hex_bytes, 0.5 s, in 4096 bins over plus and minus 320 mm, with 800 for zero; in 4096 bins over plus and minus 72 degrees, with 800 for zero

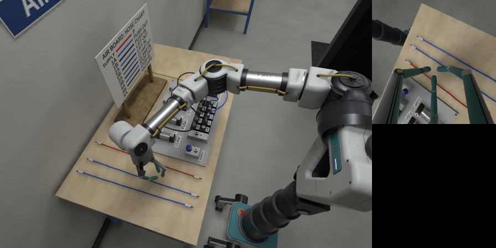R -121 867 329, 29 95 -10, -91 31 29, 20, tips 0 -16 199, 14 8 199, -14 8 200. Base. Camera 1841, 0 83 56, 100 1 0

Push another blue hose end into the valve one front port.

81782F98D800800800E29800800800800800800800800800800800800
